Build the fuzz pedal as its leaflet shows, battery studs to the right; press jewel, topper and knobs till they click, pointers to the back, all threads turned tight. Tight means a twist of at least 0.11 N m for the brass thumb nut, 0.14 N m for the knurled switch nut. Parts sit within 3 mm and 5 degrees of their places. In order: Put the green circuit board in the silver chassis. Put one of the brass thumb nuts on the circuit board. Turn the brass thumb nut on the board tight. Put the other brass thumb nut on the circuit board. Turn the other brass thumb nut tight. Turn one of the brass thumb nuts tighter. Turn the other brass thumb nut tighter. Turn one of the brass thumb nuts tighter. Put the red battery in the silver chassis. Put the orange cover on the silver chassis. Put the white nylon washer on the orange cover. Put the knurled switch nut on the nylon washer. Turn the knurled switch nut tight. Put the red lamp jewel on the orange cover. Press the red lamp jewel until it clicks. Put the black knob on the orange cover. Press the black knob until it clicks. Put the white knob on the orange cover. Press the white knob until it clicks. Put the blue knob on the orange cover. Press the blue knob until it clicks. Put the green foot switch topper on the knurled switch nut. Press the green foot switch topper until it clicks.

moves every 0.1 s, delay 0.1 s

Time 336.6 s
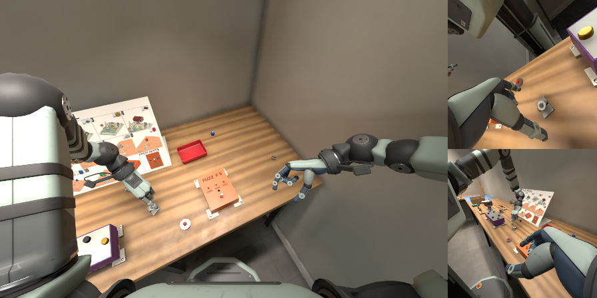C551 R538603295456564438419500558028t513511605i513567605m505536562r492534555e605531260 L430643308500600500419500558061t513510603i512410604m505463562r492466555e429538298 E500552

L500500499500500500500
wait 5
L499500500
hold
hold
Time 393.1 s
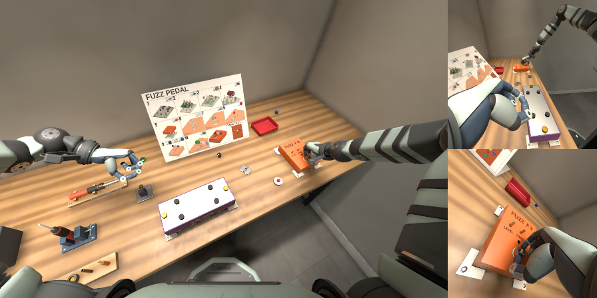C551 R587650354500600500492500600009t515524590i514555592m505538560r492535554e592545288 L438603307550567444425500434000t514466590i516458592m505463556r492465550e394528266 E500552

Rt496498500i503503500
Rt491500500i508500500
Rt487502500i511497500
Rt490503500i509495500
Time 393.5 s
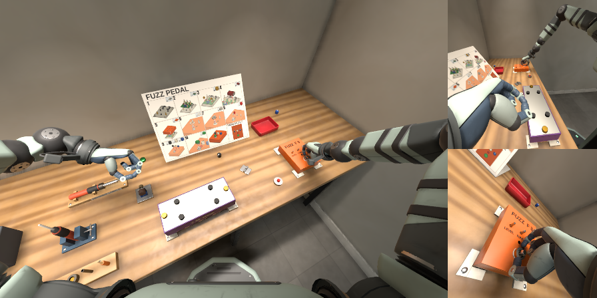C551 R586650354500600500492500600012t507522590i522557592m505538560r492535554e593545288 L438603307550567444425500434000t514466590i516458592m505463556r492465550e394528265 E500552

Rt496504500i504494499
Rt502506499i498493498
Rt505508499i496493498
Rt505505499i496495498
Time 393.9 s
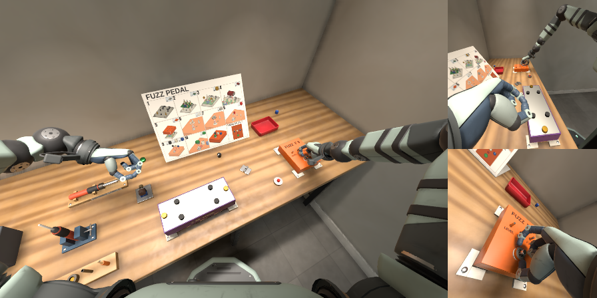C551 R586650354500600500492500600004t504527590i525550591m505538560r492535554e593545288 L438603307550567444425500434000t514466590i516458592m505463556r492465550e394528266 E500552

hold
Rt505503498i496497498
Rt506503498
Rt507503498i495497498
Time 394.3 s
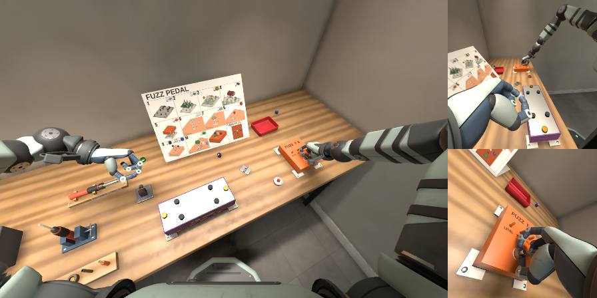C551 R586650354500600500492500600005t506526590i522551592m505538560r492535554e593544288 L438603307550567444425500434000t514466590i516458592m505463556r492465550e394528266 E500552

Rt508504498i495497498
Rt508504498i495496498
Rt507504498i496495498
hold
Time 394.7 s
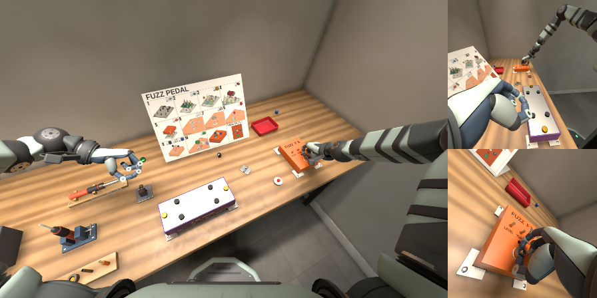C551 R587650354500600500492500600008t512525591i517554593m505538560r492535554e593544288 L438603307550567444425500434000t514466590i516458592m505463556r492465550e394529266 E500552

Rt502499499i498500499
Rt502498499i499503499
Rt501497500i499505500
Rt499497500i502504500
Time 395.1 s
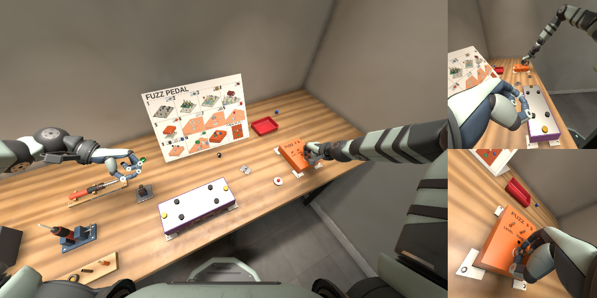C551 R586650354500600500492500600011t516523590i514556592m505538560r492535554e593545288 L438603307550567444425500434000t514466590i516458592m505463556r492465550e394528266 E500552

Rt493499500i507501500
Rt489501500i511497500
Rt488503500i510495500
Rt493504500i505495499
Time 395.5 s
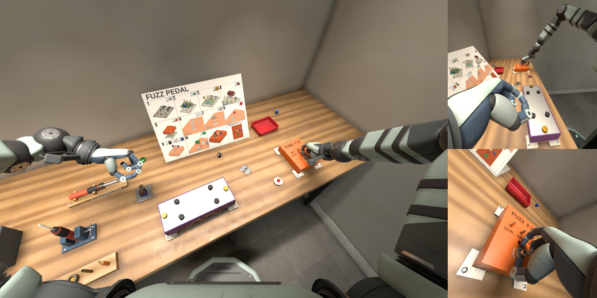C551 R586650354500600500492500600011t505523590i525556592m505538560r492535554e593545288 L438603307550567444425500434000t514466590i516458592m505463556r492465550e394528266 E500552

Rt499506500i500494499
Rt504507499i496493498
Rt505507499i496493499
Rt505504499i497496499
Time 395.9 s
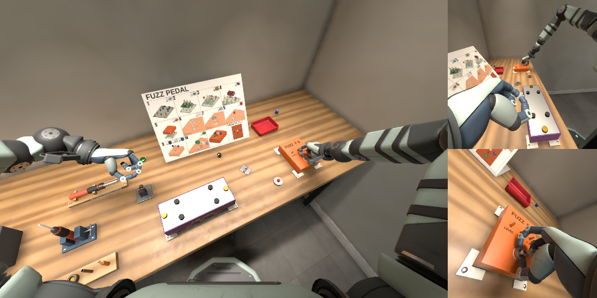C551 R586650354500600500492500600003t504528590i524550591m505538560r492535554e593544288 L438603307550567444425500434000t514466590i516458592m505463556r492465550e394528266 E500552

Ri497497499
Rt506503498i496497498
Rt507503498i495497498
Rt508503498i495497498
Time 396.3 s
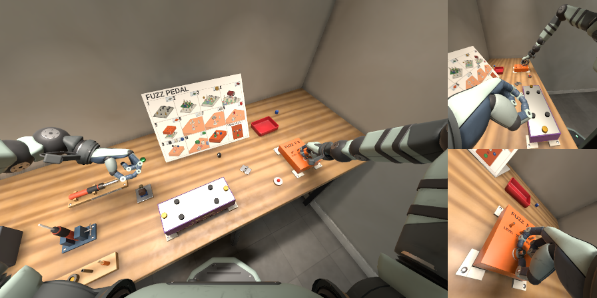C551 R586650354500600500492500600005t506526591i522551592m505538560r492535554e593544288 L438603307550567444425500434000t514466590i516458592m505463556r492465550e394528266 E500552

Rt508504498i495497498
Rt508504498i496496498
hold
hold
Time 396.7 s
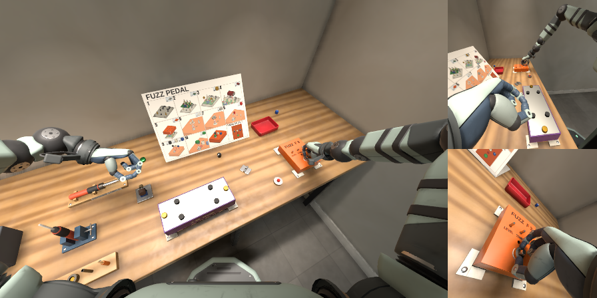C551 R587650354500600500492500600008t514525591i516554593m505538560r492535554e593544288 L438603307550567444425500434000t514466590i516458592m505463556r492465550e394529266 E500552

Rt503499499i499502499
Rt502497499i499505499
Rt500497500
Rt495498500i504502500
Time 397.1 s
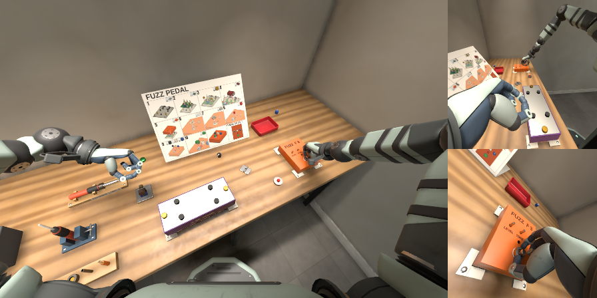C551 R586650354500600500492500600013t516522590i514558592m505538560r492535554e593545288 L438603307550567444425500434000t514466590i516458592m505463556r492465550e394528266 E500552

Rt490500500i509499500
Rt488502500i512496500
Rt491503500i508495500
Rt497505500i502494500
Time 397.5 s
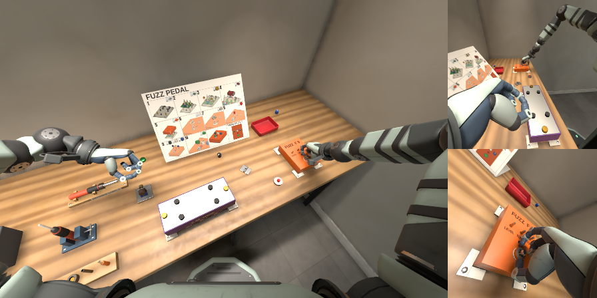C551 R586650354500600500492500600011t505523590i525556592m505538560r492535554e593545288 L438603307550567444425500434000t514466590i516458592m505463556r492465550e394528266 E500552

Rt502507499i497493499
Rt505508499i495492498
Rt505505499i496495498
Rt505504499
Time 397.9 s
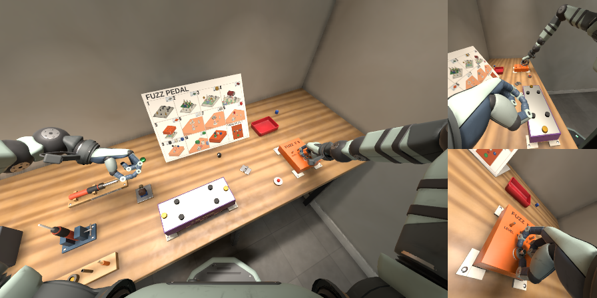C551 R586650354500600500492500600003t504528590i524550592m505538560r492535554e593544288 L438603307550567444425500434000t514466590i516458592m505463556r492465550e394528266 E500552

Rt506503499i496497498
Rt507503498i496497498
Rt507503498i495497498
Rt507504498i495497498
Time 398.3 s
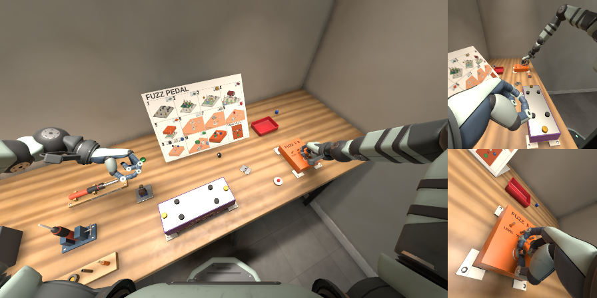C551 R587650354500600500492500600006t507526591i521552593m505538560r492535554e593544288 L438603307550567444425500434000t514466590i516458592m505463556r492465550e394528266 E500552

Rt507504497i495496497
Rt507504497
hold
Rt503499500i499500500
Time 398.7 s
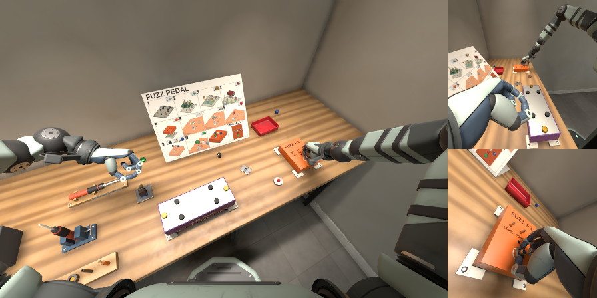C551 R587650354500600500492500600008t514525590i515554592m505538560r492535554e593544288 L438603307550567444425500434000t514466590i516458592m505463556r492465550e394528266 E500552

R499500499t502497500i499504500
Ri499505500
Rt498498500i503503500
Rt492500500i508500500
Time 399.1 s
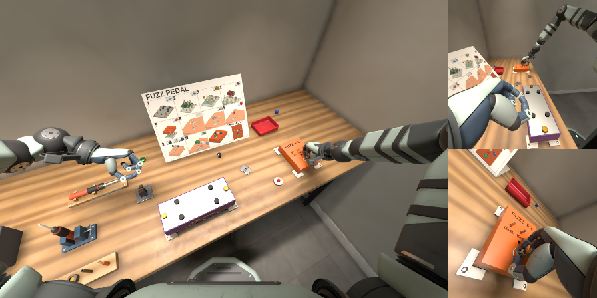C551 R586650354500600500492500600013t516522590i514558592m505538560r492535554e593545288 L438603307550567444425500434000t514466590i516458592m505463556r492465550e394528265 E500552

Rt488501500i511497500
Rt488502500i509496500
Rt494504499i504495499
Rt501506499i499493498
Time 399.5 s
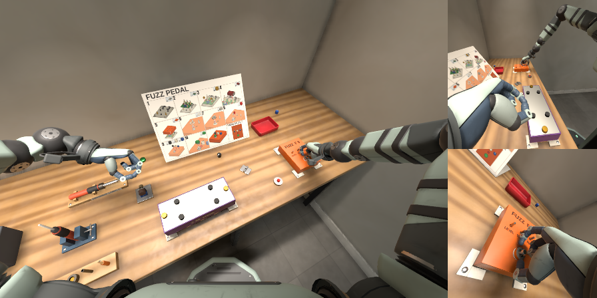C551 R586650354500600500492500600010t503523590i526555592m505538560r492535554e592545288 L438603307550567444425500434000t514466590i516458592m505463556r492465550e394528266 E500552

Rt505508499i496492498
Rt506506500
Rt505504499i497496499
Ri496497498
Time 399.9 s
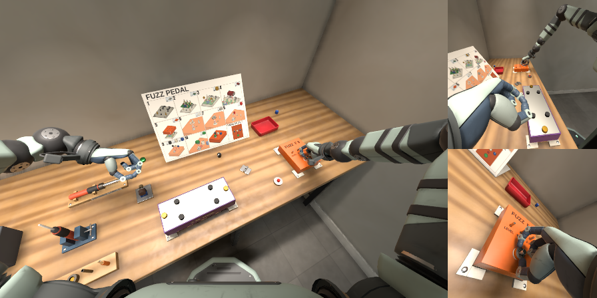C551 R586650354500600500492500600004t505528591i524550592m505538560r492535554e593544288 L438603307550567444425500434000t514466590i516458592m505463556r492465550e394528266 E500552

Rt506503498
Rt507503498i495497498
Rt508503498i495497498
Rt508504498i495496498
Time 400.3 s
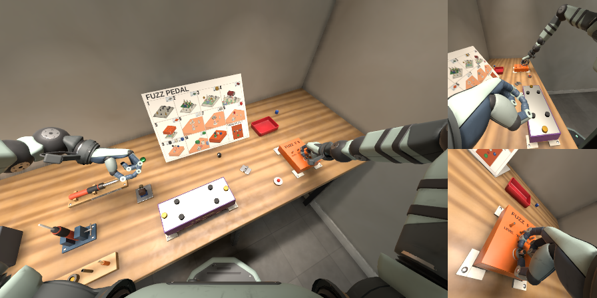C551 R586650354500600500492500600007t508526591i521553592m505538560r492535554e593544288 L438603307550567444425500434000t514466590i516458592m505463556r492465550e394529266 E500552

Rt507504498i496495498
hold
Rt502499499i498500499
Rt502498499i499503499
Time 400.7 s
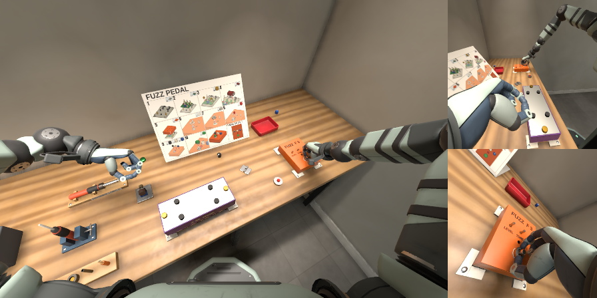C551 R587650354500600500492500600008t514525590i515554593m505538560r492535554e593545288 L438603307550567444425500434000t514466590i516458592m505463556r492465550e394529266 E500552

Rt502497500i499505500
Rt500497500i501504500
Rt494499500i505501500
Rt489501500i510498500
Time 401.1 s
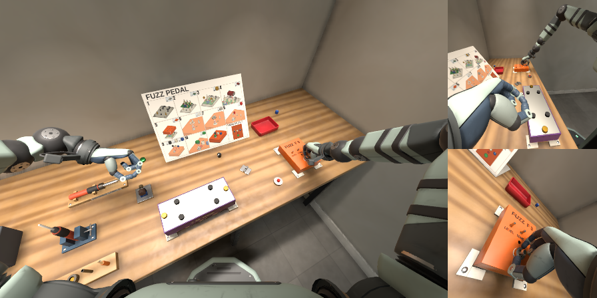C551 R586650354500600500492500600014t515522590i515558592m505538560r492535554e593545288 L438603307550567444425500434000t514466590i516458592m505463556r492465550e394528265 E500552

Rt488503500i511496500
Rt492504500i507495500
Rt498505500i501494499
Rt503507499i497493498
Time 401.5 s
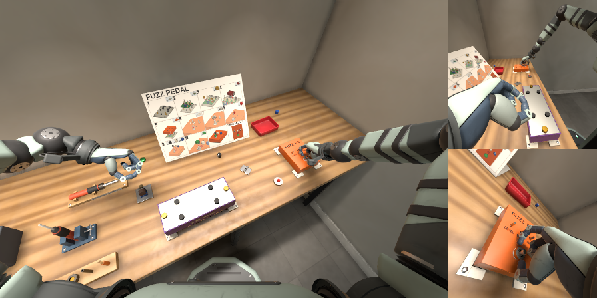C551 R586650354500600500492500600008t503525590i526554592m505538560r492535554e593545288 L438603307550567444425500434000t514466590i516458592m505463556r492465550e394528265 E500552

Rt505507499i495493498
Rt505504499
Ri497496499
Rt506503498i496497498
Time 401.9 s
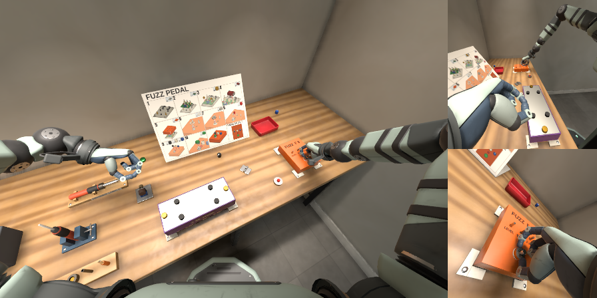C551 R586650354500600500492500600004t505527590i523550592m505538560r492535554e593545288 L438603307550567444425500434000t514466590i516458592m505463556r492465550e394528266 E500552

Rt507503498i496497498
Rt507503498i495497498
Rt507504498i495496498
Rt507504498i495496497
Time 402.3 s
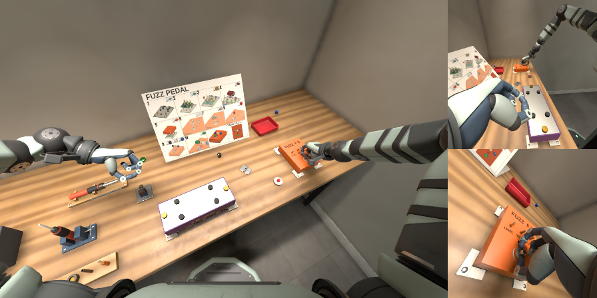C551 R586650354500600500492500600007t509526590i519553593m505538560r492535554e593544288 L438603307550567444425500434000t514466590i516458592m505463556r492465550e394528266 E500552

Rt507504498
Ri499494497
Rt502499500i499501500
Rt502497500i500504500
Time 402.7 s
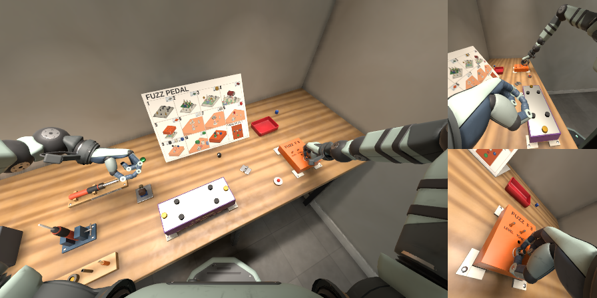C551 R587650354500600500492500600009t515525590i514554592m505538560r492535554e592545288 L438603307550567444425500434000t514466590i516458592m505463556r492465550e394529266 E500552

Rt501497500
Rt496498500i503503500
Rt491500500i508500500
Rt488502500i511497499
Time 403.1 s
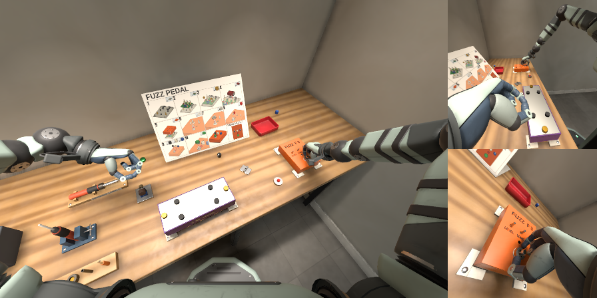C551 R586650354500600500492500600013t512522590i518558592m505538560r492535554e593545288 L438603307550567444425500434000t514466590i516458592m505463556r492465550e394528265 E500552

Rt490503500i508495499
Rt495504500i503494499
Rt501506499i498493499
Rt505507499i496493499
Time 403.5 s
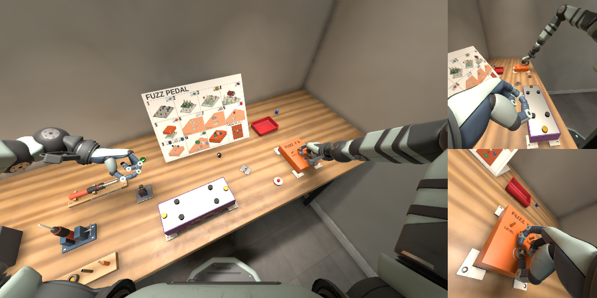C551 R586650354500600500492500600007t503525590i525552591m505538560r492535554e593545288 L438603307550567444425500434000t514466590i516458592m505463556r492465550e394528265 E500552

Rt506505499
hold
Rt506503498i497497498
Rt506503498i496497498
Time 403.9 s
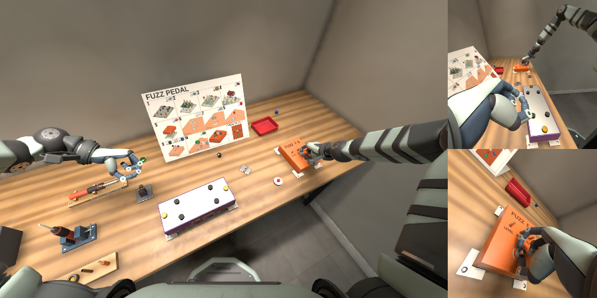C551 R586650354500600500492500600004t505527591i524550592m505538560r492535554e593545288 L438603307550567444425500434000t514466590i516458592m505463556r492465550e394528266 E500552

Rt507503498i495497498
Rt507504498i495497498
Rt507504498i495496498
Rt507504498
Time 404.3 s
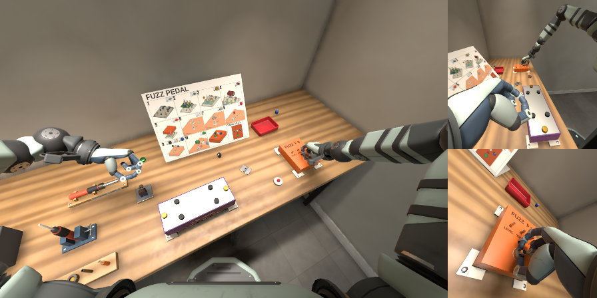C551 R586650354500600500492500600007t510526591i518554593m505538560r492535554e593544288 L438603307550567444425500434000t514466590i516458592m505463556r492465550e394528266 E500552

hold
Rt504499499i499500499
Rt503498499i499503499
Rt502497500i499504500
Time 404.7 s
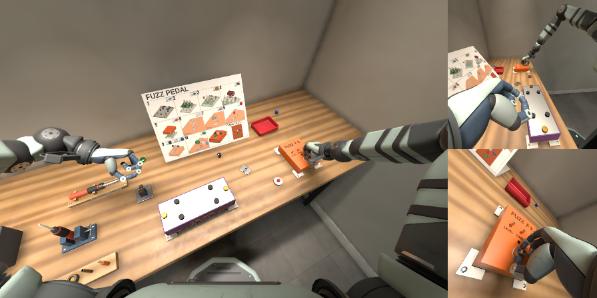C551 R586650354500600500492500600009t515524590i515554592m505538560r492535554e592545288 L438603307550567444425500434000t514466590i516458592m505463556r492465550e394529266 E500552

Rt498497500i501503500
Rt492499500i506501500
Rt488501500i510498500
Rt488503500i510496500
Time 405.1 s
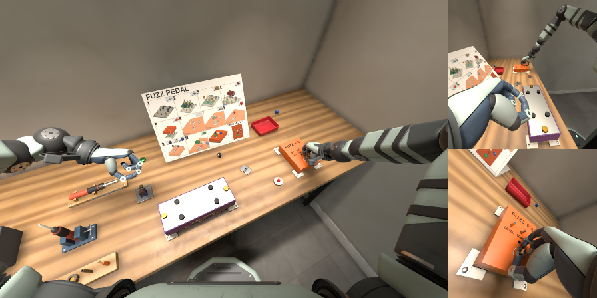C551 R586650354500600500492500600013t511522590i519558592m505538560r492535554e593545288 L438603307550567444425500434000t514466590i516458592m505463556r492465550e394528265 E500552

Rt494504500i506495500
Rt500506500i500494499
Rt504507499i496493498
Rt505507499i496493498
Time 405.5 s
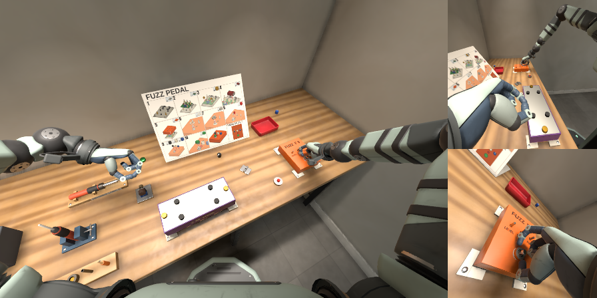C551 R586650354500600500492500600005t504527590i525551592m505538560r492535554e593545288 L438603307550567444425500434000t514466590i516458592m505463556r492465550e394528265 E500552

Rt505504499i497496499
hold
Rt506503498i496497498
Rt507503498i495497498
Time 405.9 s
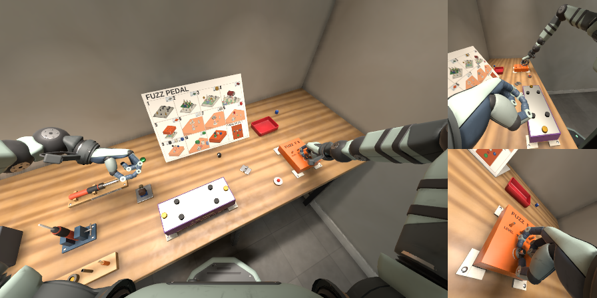C551 R586650354500600500492500600005t505527591i523551592m505538560r492535554e593544288 L438603307550567444425500434000t514466590i516458592m505463556r492465550e394528266 E500552

Rt508503498i495497498
Rt508504498i495497498
Rt507504497i496496497
Rt506504497
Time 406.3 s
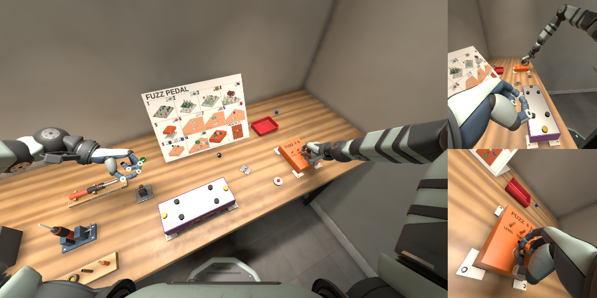C551 R586650354500600500492500600008t511525591i517554593m505538560r492535554e593545288 L438603307550567444425500434000t514466590i516458592m505463556r492465550e394528266 E500552

Rt505505498i499495498
Rt503498500i499502500
R499500499t502497500i499504500
Rt500497500i500504500
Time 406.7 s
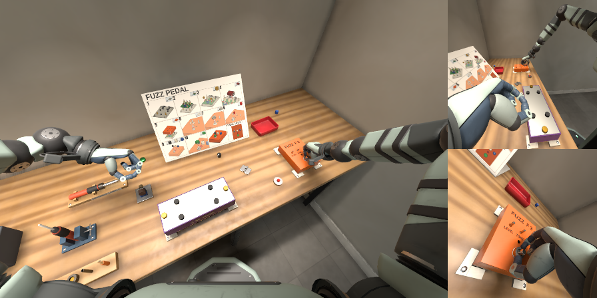C551 R586650354500600500492500600010t516524590i515555592m505538560r492535554e592545288 L438603307550567444425500434000t514466590i516458592m505463556r492465550e394528266 E500552

Rt495498500i504502500
Rt490500500i509499500
Rt488502500i511496500
Rt491503500
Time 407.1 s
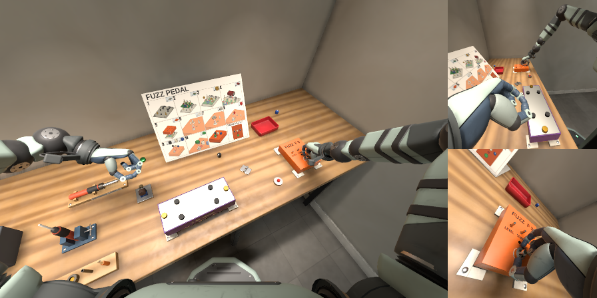C551 R586650354500600500492500600013t509522590i521557592m505538560r492535554e593545288 L438603307550567444425500434000t514466590i516458592m505463556r492465550e394528265 E500552

Rt497505499i502495499
Rt502507499i497493498
Rt505508499i496492498
Rt505505500i497495499
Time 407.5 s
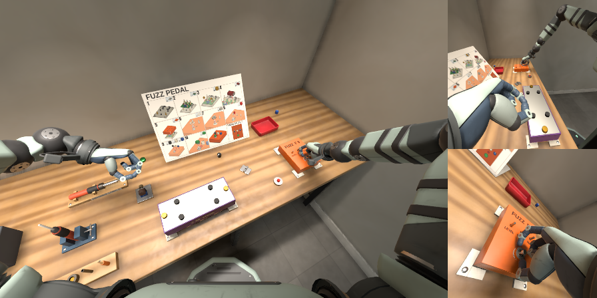C551 R586650354500600500492500600004t504527590i524550591m505538560r492535554e593545288 L438603307550567444425500434000t514466590i516458592m505463556r492465550e394528266 E500552

Rt505504499i497496499
Rt506503498i496497498
Rt506503498i495497498
Rt507503498i495497498
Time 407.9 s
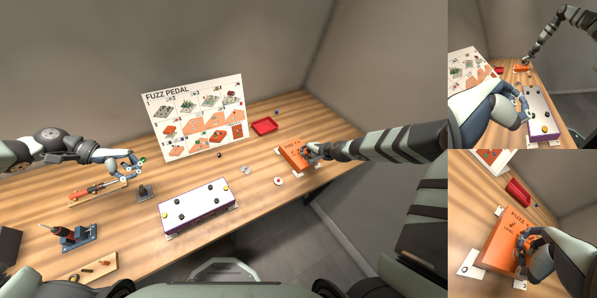C551 R586650354500600500492500600005t506526591i523551592m505538560r492535554e593545288 L438603307550567444425500434000t514466590i516458592m505463556r492465550e394529266 E500552

Rt507504498i495497498
Rt508504497i496496497
Ri497495497
Rt505505498
